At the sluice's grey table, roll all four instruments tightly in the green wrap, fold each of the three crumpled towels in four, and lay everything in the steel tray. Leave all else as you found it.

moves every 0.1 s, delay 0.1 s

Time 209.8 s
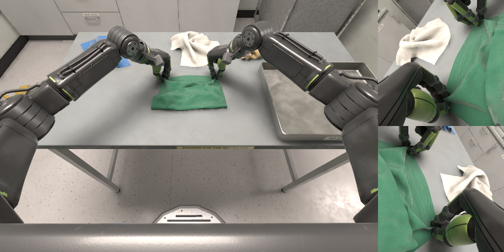C558 R526624383500600500427500568000t514535626i524546624m507549626r490540566l479539559e589575306 L478623381500600500441500419000t515463624i524447625m506448625r490460566l479461559e415580303 E500558

R500500499i495488494r500500497 Lt500495500i500505499m500505500
Rt505533485r500500497l501500498 Lt500493500
Rr500500497l501501498 Lt500494498m500503498
R500499498r500500497l501501498 L499501498t501483494i498507497m499508495r500500499l500500499
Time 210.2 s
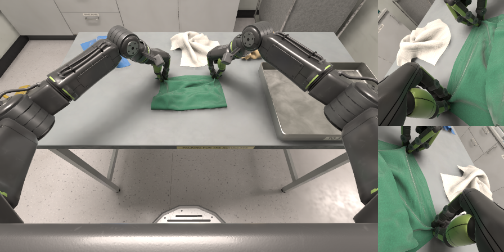C558 R526624383500600500427500568000t513537625i522547624m507549626r490540562l479540556e589575306 L478623381500600500441500419000t515463626i524451625m507450627r490460566l479461559e415580303 E500558

R500497498r500500497l500500498e501496501 L499499498t503473489i496512495m498513493r500500497l500500497
R501495497501500500500l500500498 L499496497501500500500t504466484i494515493m497516490
R501491495502500500500r500501497l500500498 L499492496502500500500m497516491r500500497
R501488494502500500500l500501498 L499488496503500500500i493513494r500500497l500500498
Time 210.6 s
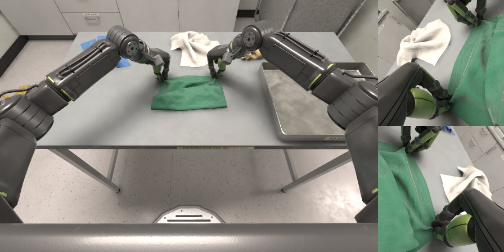C558 R526623382500600501427499568000t513537625i522547625m507549626r491540559l479540553e590574305 L478622380500600501441501419000t515462626i525453625m508451626r490460563l479461556e415580302 E500558

R501485493503500500500 L499486495503500500500l501499498
R500484492503500500500r499501499 L499485494503500500500t504467485r500500497l501499498
R501485492503500500500l500501499 L499485493503500500500r500500497l500499498
R501485491503500500500r499501499 L499486492503500500500l500500498
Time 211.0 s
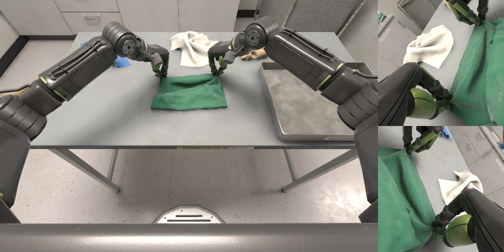C558 R526617379500600505427496568000t513537625i522547625m507549626r490541557l479541551e594572304 L478617378501600505441505419000t515462625i526453625m507451626r491460560l479460554e412579302 E500558

R501486490503500500500r500502499 L500486491503500500500r500499497l500500498
R500486489503500500500 L499486490503500501500l500499498
R500486489504500500500 L499487489503500501500
R501487488504500499500 L500488488504500500500r499499499
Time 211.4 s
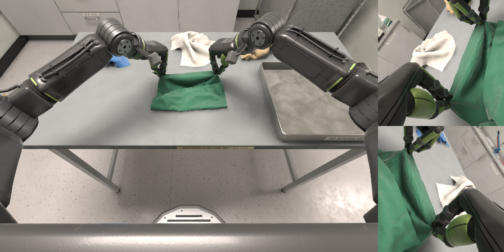C558 R526611375500600510427493568000t513537625i522547625m507549626r490543556l478542551e598571302 L478611375500599510442508419000t515462625i526453625m507451626r491459557l479459552e409578300 E500558

R501488487503500500500 L500489487504500500500
R500490487503500500500 L499489486503501500500r499498499
R500492486503500500500 L499491485503501500500e490496495
R500493484503500500500 L499492485503500500500
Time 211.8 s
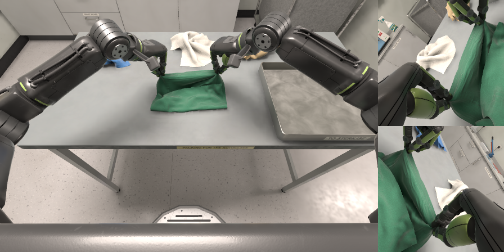C558 R526607371500599515427489567000t513537625i522547625m507549626r490543556l478542551e602570299 L478607369500599515441513420000t515461625i526453625m507451626r490458556l478458551e405578298 E500558

R501493484503500500500 L500493484503500500500
R500494484503500500500 L500494484503500500500
R500494484503500499500e508497494 L499494484503500500500
R500494485503500499500e509495494 L499494485503500500500
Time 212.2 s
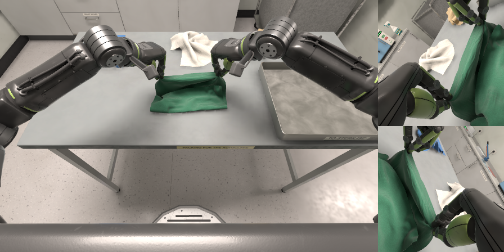C558 R526604364500598520427486567000t513537625i522547625m507549626r490543556l478542551e606570296 L478604363500598520441517421000t515461625i526453625m507451626r490457556l478458551e401577295 E500558

R501495486503500500500e507498494 L500495486503500500500
R501496489502500500500 L500496489
R501497493 L500496492501500500500
R500499496501500500500
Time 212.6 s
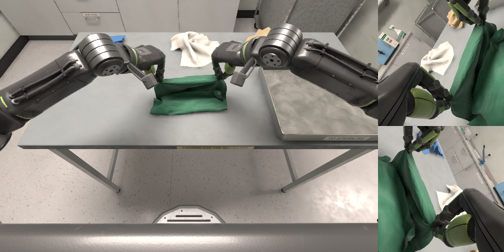C558 R527602359500597524427484566000t513537625i522547625m507549626r490543556l478542551e610570294 L478602358500597524442520421000t515461625i526453625m507451626r490457556l478458551e398578293 E500558

R500499498 L499499498
hold
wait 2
R500498499 L500498500
R500497499 L500496500
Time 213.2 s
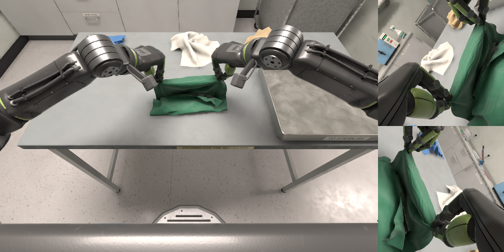C558 R527602359500597525427483566000t513537625i522547625m507549626r490543556l478542551e610570293 L478602358500597524442520421000t515461625i526453625m507451626r490457556l478458551e398578292 E500558

R500494500 L499494500501500500500
R500492501501500500500 L499492501
R500490502 L499490502501500500500
R500489502501500500500 L500489502501500500500
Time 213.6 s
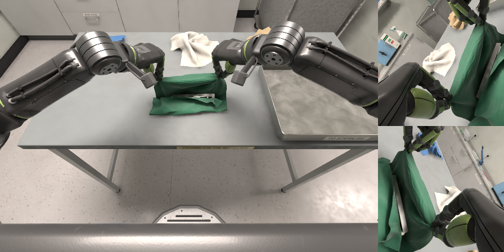C558 R526600359500597525427483566000t513537625i522547625m507549626r490543556l478542551e610569294 L478600358500597525442520421000t515461625i526453625m507451626r490457556l478458551e398577293 E500558

R501488502501500500500 L500489502502500500500
R501489501502500500500 L500489501
R500490501 L500490501501501501500
R500491501 L500491501
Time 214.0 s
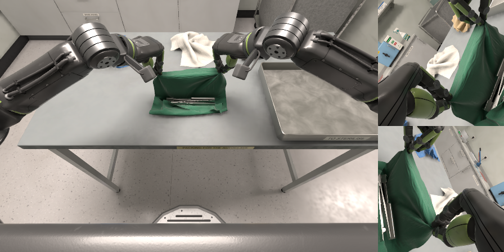C558 R527596360500596527427481566000t513537625i522547625m507549626r490543556l478542551e610567294 L478596360500596527442522422000t515461625i526453625m507451626r490457556l478458551e398576294 E500558

R501493501 L499493500501500500500
R501495500 L499495500
hold
hold
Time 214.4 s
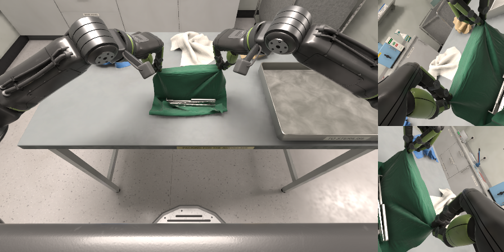C558 R527594361500596527427481566000t513537625i522547625m507549626r490543556l478542551e610566295 L478594360500596528441523422000t515461625i526453625m507451626r490457556l478458551e398575294 E500558

L500499499
hold
hold
R500500501 L500500501
R500502504 L500502503499500500500
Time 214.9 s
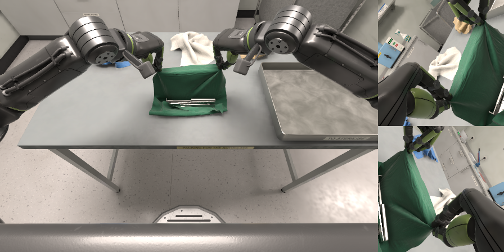C558 R527594361500596527427481566000t513537625i522547625m507549626r490543556l478542551e610566295 L478594360500596528441523422000t515461625i526453625m507451626r490457556l478458551e398574294 E500558

R501505507498500500500 L500504507498500500500
R501507510497500500500 L500506511497500500500
R500508514496500500500 L499508513496500500500
R500509516496500500500 L499510515496500500500
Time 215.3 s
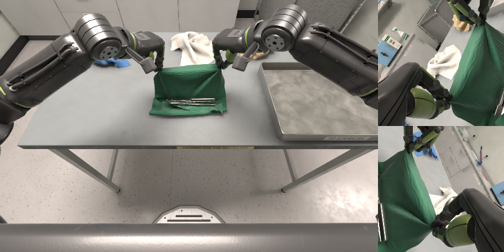C558 R526596365500597524427483566000t513537625i522547625m507549626r490543556l478542551e608567296 L478596364500597524442520421000t515461625i526453625m507451626r490457556l478458551e400575296 E500558

R501510516496500500500 L500510516496501500500
R501511516496500500500 L500511516496500500500
R500512515496500500500 L500512515496500500500
R500513515496500500500 L499513515496500500500
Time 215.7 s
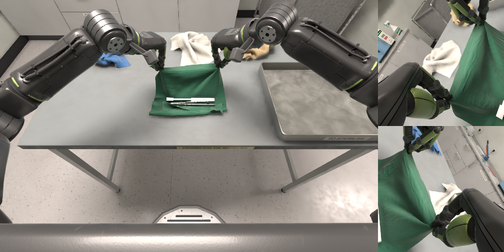C558 R527601372500598518427488567000t513537625i522547625m507549626r490543556l478542551e603568300 L478601371500598518442515420000t515461625i526453625m507451626r490457556l478458551e404575298 E500558

R500514514496500500500 L500513514496500500500
R501514513496500500500 L500513513496500500500
R501514513497500499500 L500514513496500500500
R501514513497500499500 L499515513497500500500
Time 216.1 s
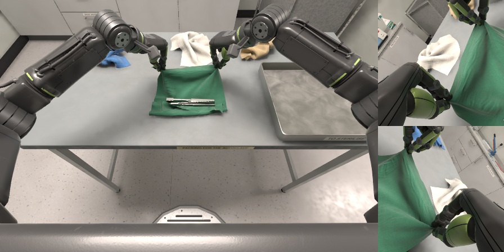C558 R527607377500599512427492568000t513537625i522547625m507549626r490543556l478542551e598569303 L478607376500599512441510420000t515461625i526453625m507451626r490457556l478458551e409576301 E500558

R501515512496500500500 L499515511497500500500
R500516510496500500500 L499516510496500501500
R500516509497500500500 L500517510496500501500
R501516508497500500500 L500516509497500500500
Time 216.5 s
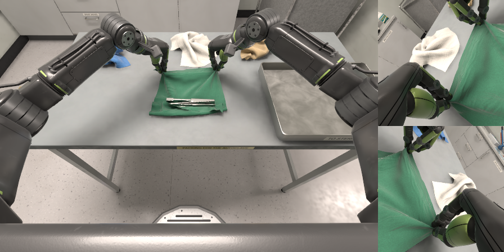C558 R526615383500600505427497568000t513537625i522547625m507549626r490543556l478542551e592571305 L478615382500600505441504419000t515461625i526453625m507451626r490457556l478458551e414577303 E500558

R501515507497500500500 L500515507497500500500
R501512506498500500500 L500513505497500500500
R500508504499501500500 L499509503
R500504502499501500500 L500505502
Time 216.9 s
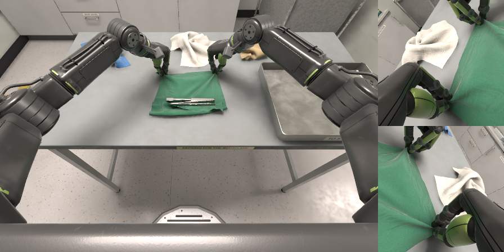C558 R527621386500600501427499568000t513537625i522547625m507549626r490543556l478542551e587573307 L478621385500600500442500419000t515461625i526453625m507451626r490457556l478458551e418578305 E500558

R501501500 L499502500500500500500
hold
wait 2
Rt505528488i498489495m498488492r500500501l500500501 L499498500t503471487i494510495m498512492r500500501
R503499500t503511495i501503500m499501497r500500503l500500503 L498498500t501489495i497499500m499499497r500502503l501502502
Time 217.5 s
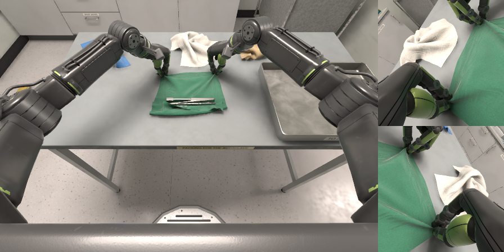C558 R527622387500600500427500569000t513537625i522547625m507549626r490543556l478542551e586574307 L478622386500600500442500419000t515461625i526453625m507451626r490457556l478458551e419579305 E500558

R504498500t501492499i502518501m500518500r500498507l501498506 L497498500t500509499i498483501m500482500r500502505l500501504
R503498500t500484500i499523501m499521500r500497508l501497507 L497499499t500518500i499480501m501478500r500502508l500502505
R502498499t500480501i500521500m500520500r500498506l500499503 L497499499t500522500i499481499m500480500
R502498499t500489501i499511500m500509500r500499503l500500502 L498498499t500512500i499488499m500491499l500500502
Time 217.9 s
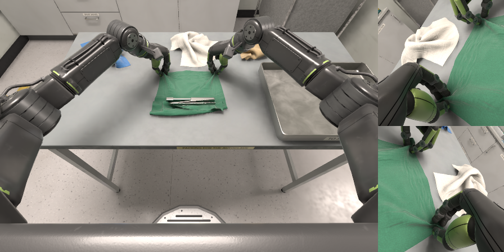C558 R528622387500600500427500569014t515533624i525561625m506563626r490541562l479540556e586573307 L476622386500600500442500419013t515467624i525440626m506437626r490460561l478460555e419579305 E500558

R502498499m500502500r500500502l500500502 L498498500i499495500m500498500r500500502l501500502
R502498499m500499500 L498498500t500499500
Lr500500501l500500502
Li500501500l500500502
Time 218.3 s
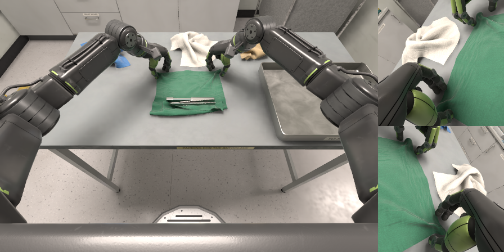C558 R529622387500600500427500569035t515522625i524572625m506572626r490540566l478539559e587573307 L475622386500600500441500419035t515479624i524428626m506428625r490460566l479461558e418579305 E500558

hold
hold
R500497499 L500497498
R501495499 L499495498
R501492499 L498492499
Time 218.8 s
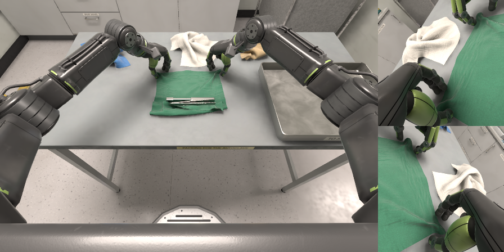C558 R529621387500600500427500569035t515522625i524572625m506572626r490540566l478539560e587573307 L475621386500600500442500419034t515478624i524429626m507428625r490460566l478461560e418579305 E500558

R502489497e503492502 L498489498500501500500
R503486495500499500500 L497486495500502500500
R504485491500498500500 L496485492500503500500
R504485483500497500500 L495484485500505500500e487493496
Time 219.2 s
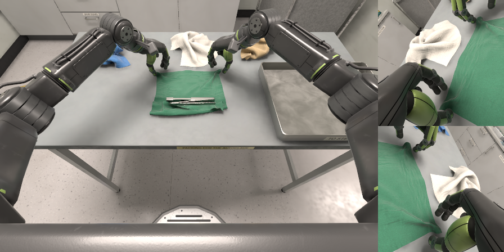C558 R530617387500600500427500568035t515522625i524572625m506572626r490540566l478539560e589570307 L474618386500600500440500420034t515478624i524429626m507428625r490460566l478461560e417577305 E500558

R505485475500495500500 L494485477500508500500e481493493
R506486468500494500500 L493486469500511500500e478497489
R506487463500493500500 L493487464500514500500
R506487461500492500500 L493487462500515500500
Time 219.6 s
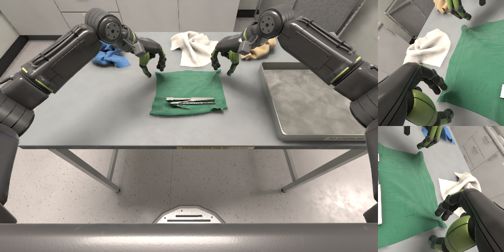C558 R532611375500600501422500562035t515522625i524572625m506572626r490540566l478539560e598569303 L472611375500600501430500429034t515478624i524429626m507428625r490460566l478461560e408575301 E500558

R506487461499492500500 L493487463500514500500
R506489464499493500500 L493489467499512500500
R505491470499494500500 L494491472499511500500
R503493479500496500500 L496493479499508500500
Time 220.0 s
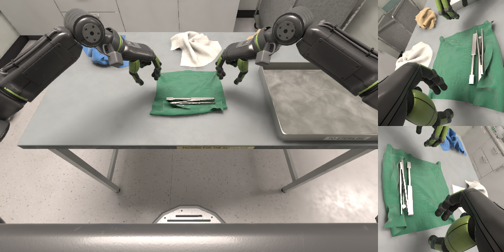C558 R535606359500600500415500553035t515522625i524572625m506572626r490540566l478539560e608569296 L469606360500600501417500444034t515478624i524429626m507428625r490460566l478461560e399574295 E500558

R502495487500497500500 L497496487500505500500
R501498493 L499498494
hold
R500499499 L500499499
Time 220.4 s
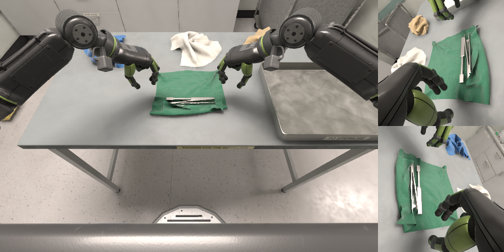C558 R536605355500600500413500550035t515522625i524572625m506572626r490540566l478539560e612568293 L468605356500600501414500450034t515478624i524429626m507428625r490460566l478461560e396574292 E500558

hold
Rt500499500i500501500m500501500 L500499499500501500500t500502500i500498500m500499500
R499500498500498500500 L500500498500502500500
R498502496500496500500 L501501497500504500500
R496505493500493500500 L503504495500507500500
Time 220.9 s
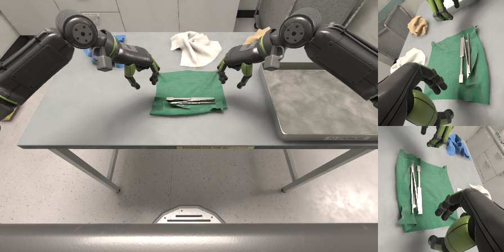C558 R536605354500600500413500549036t515521625i524572625m506572626r490540566l478539560e611568293 L468605355500600501413500451036t515479624i524427626m507427626r490460566l478461560e396574292 E500558

R495507491500490500500 L505507493500510500500
R494509489500487500500 L505509491500513500500
R493510488500485500500 L506510491500515500500
R492511487500484500500e495502504 L506511490500516500500
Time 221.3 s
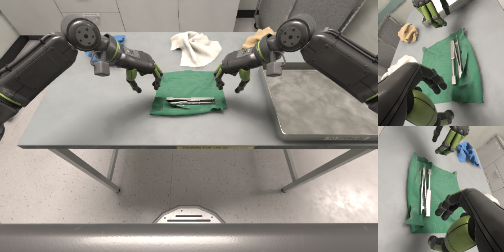C558 R534608351500600500407500536037t515521625i524573625m506573626r490540566l478539560e611570293 L469608353500600500407500464037t515479624i524427626m507427626r490460566l478461560e397576293 E500558

R492511487500484500500e495502504 L506511490500516500500
R492510488500485500500e494506503 L506511491500515500500
R493511489500486500500 L506511491500514500500
R495510491500489500500 L504510493500511500500
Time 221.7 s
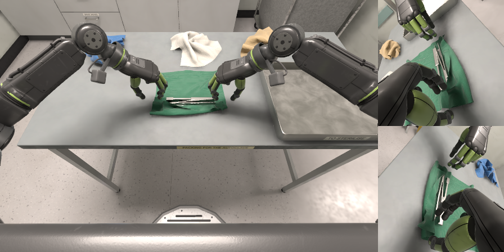C558 R530613346500600500401500513037t515521625i524573625m506573626r490540566l478539560e609572294 L472613349500600500401500487037t515479624i524427626m507427626r490460566l478461560e400578294 E500558

R496509493500493500500 L503509495500507500500
R498509496500496500500 L501509497500504500500
R500508498 L500508498
R500507499 L500507499
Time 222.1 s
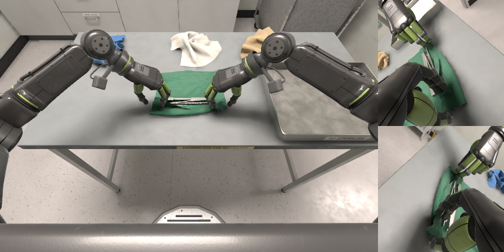C558 R529618343500600500400500500037t515521625i524573625m506573626r490540566l478539560e607575294 L473618347500600500400500500037t515479624i524427626m507427626r490460566l478461560e401580294 E500558

R500507499 L500507499
R500506499 L500506499
R500505499 L500505499
R500503499 L500504499
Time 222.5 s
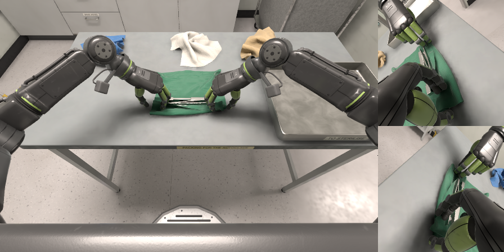C558 R529621343500600500400500500037t515521625i524573625m506573626r490540566l478539560e607576294 L473621347500600500400500500037t515479624i524427626m507427625r490460566l478461560e402582294 E500558

R500502499
hold
R501502499500500499500 L500500500
Rm500502501
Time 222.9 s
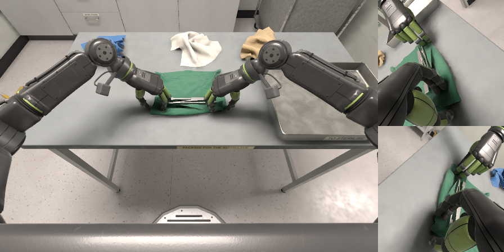C558 R528622343499600500400499500036t515521625i524573625m506572625r490540566l478539560e607577294 L473623347500600500400500500037t515479624i524427626m507428625r490460566l478461560e402582293 E500558

Lm500499500
Rt500505500i500496500m500498501 Lt500496500i500505500m500503500
R500501499t500507500i500495500m500496501 L501499499t500495500i500506500m500505500
R499501499i500495500 L502499499i500506500
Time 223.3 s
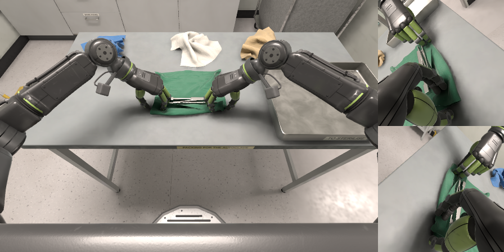C558 R529622343500600500400500500035t515522625i524572625m506572625r490540566l478539560e607577294 L473623347500600500400500500036t515479624i524428626m507428625r490460566l478461560e402582294 E500558

R499502499t500506500i500495500m500496501 L503499499t500496500i500507500m500505500
R499501499t500505500i500495500m500496501 L503498499t500496500i500507500m500505500
R499501499t500505500i500495500m500496501 L503498499i500507499m500505500
R498501499t500506500i500495500m500496501 L503499499t500496500i500507499m500505500
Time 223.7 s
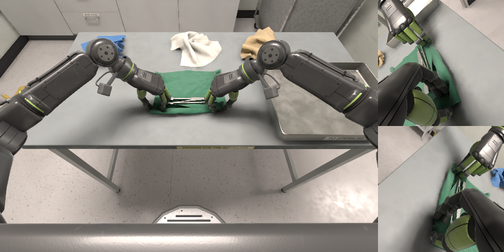C558 R528622343500600500400500500020t515530625i524565625m506565625r490540566l478539560e606577294 L474623347500600500400500500022t515473624i524437626m507435625r490460566l478461560e402582294 E500558

R498500499t500506500i500495500m500496501 L503499499t500496500i500506500m500505500
R498500499t500506500i500495500m500496501 L503499499t500496500m500505500
Rt500506499i500494500m500495500 Lt500496500i500505500m500505500
R499500499t500506499i500494500m500495500 L502499499t500496500i500506500m500505500
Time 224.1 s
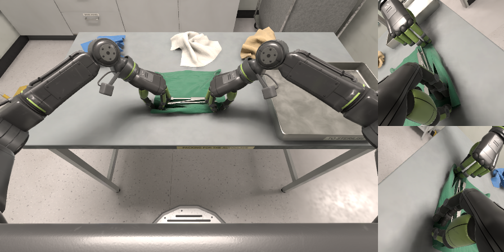C558 R527622343500600500400500500007t515537625i524559626m506558625r490540566l478539560e606577295 L476623347500600500400500500011t515469624i524444626m507441625r490460566l478461560e403583294 E500558

R498500499t500506500i500494500m500495500 L503499500t500496500i500506500m500505500
Ri500494499m500495500 L503499499t500495500i499506499m500505500
R499499499t500505500i500494499m500495500 L501499499t500495500i499505498m500506500
Rt500506499i500494499m500494500 Lt500495500m500506500
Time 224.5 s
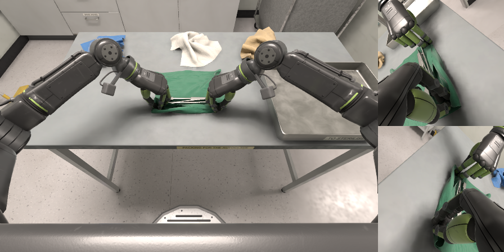C558 R526623343500600500400500500000t515541625i524552626m506553626r490540566l478539560e605577295 L477623347500600500400500500001t515464624i524450626m507447626r490460566l478461560e404583295 E500558

Rt500506498i499498499m500497498 Lt500495500m500505500
Rt501518493i497493497m499492495r500500498l501500498 Lt500494500
Rt503531488i495488495m498485492r500500497 Lt500492499
Rt504535485i496487494m498482491l501500497 Lt500491499
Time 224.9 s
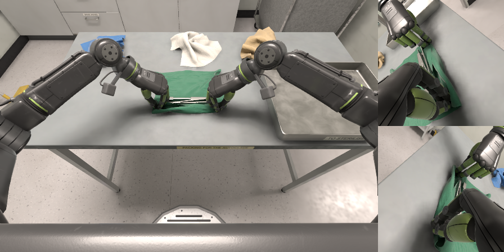C558 R526623343500600500400500500000t515542625i523547625m506552626r490540566l479539559e605577295 L477623347500600500400500500000t515462626i524452625m507450627r490460566l478461560e404583295 E500558

Ri497486494r500500497 Lt500492497i499500500m499506497
Rr500500497l500500498 Lt501481493i498505498m498511494r500500498l501500498
Rr500500497l500500498 Lt503471487i496511496m497516491r500500497
Rr500500497l500500498 L500499499t503468484i496513494m497517489l501500497
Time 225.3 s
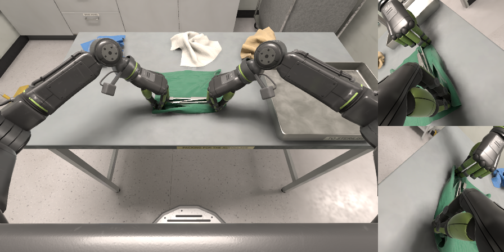C558 R526623343500600500400500500000t514543625i522548625m507550627r490540562l479539556e605577295 L477623347500600500400500500000t516460626i524451625m507450627r490460566l479461559e404583295 E500558

R500498499r500500497l500501498 L500497498t503471486r500500497
R500496498l500501498 L500495497m498512492r500500497l501500498
R500494496r500501498l500501498 L500493497t503475487l500500498
R500492495l500501498 L500491496r500500497l500500498
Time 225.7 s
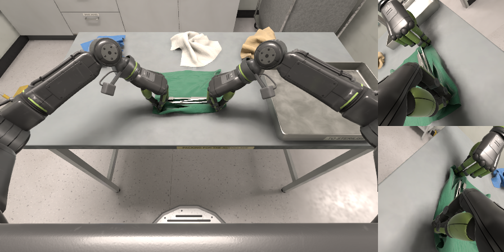C558 R526622343500600500400500500000t514543625i522548625m506550627r490540559l479540553e605577295 L477622347500600500400500500000t516454624i524450626m506455625r490460562l479461556e403582294 E500558

R500491495r500501498 L500489495l500500498
R500491496r499501499 L500489495r500499497l500499498
R500492496r499501499l500501499 L500490496l500499498e497493502
R500494496r499501499 L500492497t499503501i499500500m501495501r500498500l500499500
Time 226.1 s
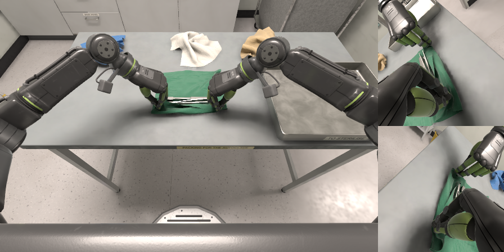C558 R526619341500600500400500500000t514543625i522548625m506550627r490541557l478541551e606576295 L477618345500600500400500500000t516454624i524450626m506455625r490460559l479460554e402581294 E500558

R499495497r500502499 L500494497r500500504l500501503
L500496498m500495500r500500505l501501505
L500498499t499497499i499504499m500498500l501501503
Lt499498499i499503499m499498501r500500501
